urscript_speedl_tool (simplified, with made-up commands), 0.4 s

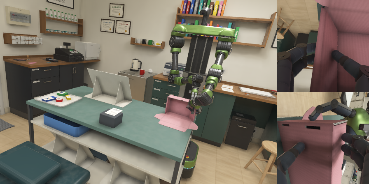R 499 446 1322, -27 54 -80, -17 -84 -51, 69, tips 0 -44 146, 12 42 147, -12 42 147. L 512 493 1275, 36 72 60, -87 3 49, 25, tips 0 25 143, 12 -17 145, -12 -17 145. Base. Camera 1439, 4 29 96, 99 -12 0

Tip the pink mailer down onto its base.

right: speedl(in_tool([-0.001, 0.001, 0.000, 0.00, 0.00, 0.00]), a=5)
right: rq_move(118)
right: set_thumb([0.000, 0.000, 0.000])
right: set_index([0.000, 0.000, 0.000])
right: set_middle([0.000, 0.000, 0.000])
left: speedl(in_tool([0.005, -0.012, 0.001, -0.06, 0.02, 0.01]), a=5)
left: rq_move(255)
left: set_thumb([0.000, -0.003, 0.003])
left: set_index([0.000, 0.012, 0.000])
left: set_middle([0.000, 0.010, -0.001])
set_base([0.000, 0.000, 0.000])
